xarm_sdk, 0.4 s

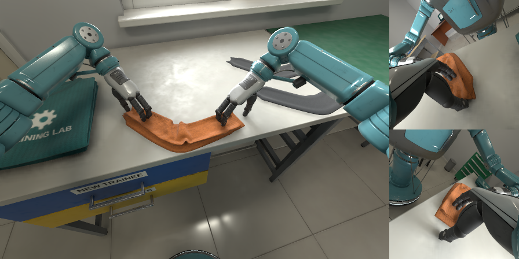R 560 -123 817, -4 7 -100, -46 88 8, 74, tips 15 0 124, 21 90 126, 4 87 125. L 579 190 818, -5 -7 -100, 55 83 -9, 66, tips 15 -4 124, 21 -85 125, 5 -86 125. Base. Head 0 52. Camera 216 0 1194, 62 0 -79, 0 -100 0
right.set_servo_cartesian([559.6, -123.2, 817.4, 175.2, -0.1, -152.4])
right.set_gripper_position(651)
right.move_thumb(14.5, -0.1, 124.1)
right.move_index(21.0, 89.8, 125.7)
right.move_middle(4.1, 87.0, 125.1)
left.set_servo_cartesian([578.7, 189.9, 817.7, -175.1, 0.0, 146.7])
left.set_gripper_position(588)
left.move_thumb(15.2, -4.2, 124.2)
left.move_index(21.2, -85.0, 125.2)
left.move_middle(4.6, -86.3, 125.0)
base.move(0.0, 0.0, 0.0)
head.move(0.1, 52.0)

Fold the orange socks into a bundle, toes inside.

right.set_servo_cartesian([555.9, -116.2, 814.4, 174.8, -0.2, -152.3])
right.set_gripper_position(510)
right.move_thumb(14.9, 9.6, 124.0)
right.move_index(21.0, 83.4, 125.7)
right.move_middle(4.1, 78.9, 125.2)
left.set_servo_cartesian([574.9, 184.4, 815.5, -174.8, 0.0, 146.8])
left.set_gripper_position(451)
left.move_thumb(15.0, -11.2, 124.1)
left.move_index(21.1, -76.4, 125.2)
left.move_middle(4.6, -78.1, 125.0)
base.move(0.1, -0.1, 0.0)
